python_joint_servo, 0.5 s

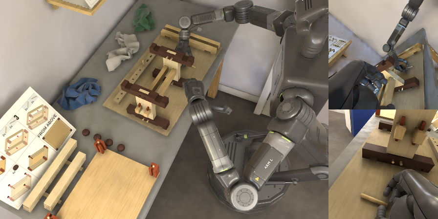R joints 64 44 -72 60 118 -76 -56, 484 -246 13, -39 16 -91, 37 93 0, 9, tips 18 30 106, 18 65 108, 6 43 75, -10 41 66, -21 40 59. L joints 43 58 -25 125 101 -60 -29, 387 136 261, 24 -37 -90, -18 89 -42, 41, tips 15 -19 125, 21 -74 126, 5 -75 126, -13 -75 121, -27 -77 110. Torso joints 292. Base. Camera 296 849 1223, 17 -53 -83, -97 -25 -3
right.servo_j([1.109, 0.763, -1.262, 1.050, 2.066, -1.321, -0.974])
right.gripper.move(0.009)
right.move_thumb(0.018, 0.030, 0.106)
right.move_index(0.018, 0.065, 0.108)
right.move_middle(0.006, 0.043, 0.075)
right.move_ring(-0.010, 0.041, 0.066)
right.move_little(-0.021, 0.040, 0.059)
left.servo_j([0.756, 1.017, -0.430, 2.190, 1.762, -1.055, -0.500])
left.gripper.move(0.041)
left.move_thumb(0.015, -0.019, 0.125)
left.move_index(0.021, -0.074, 0.126)
left.move_middle(0.005, -0.075, 0.126)
left.move_ring(-0.013, -0.075, 0.121)
left.move_little(-0.027, -0.077, 0.110)
torso.move(0.292)
base.move(0.000, 0.000, 0.000)

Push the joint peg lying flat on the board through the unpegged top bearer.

right.servo_j([1.099, 0.756, -1.260, 1.038, 2.063, -1.315, -0.984])
right.move_thumb(0.018, 0.029, 0.106)
right.move_index(0.018, 0.064, 0.108)
right.move_middle(0.006, 0.043, 0.074)
right.move_ring(-0.010, 0.040, 0.065)
right.move_little(-0.022, 0.040, 0.059)
left.gripper.move(0.040)
left.move_index(0.021, -0.075, 0.126)
left.move_little(-0.028, -0.076, 0.110)
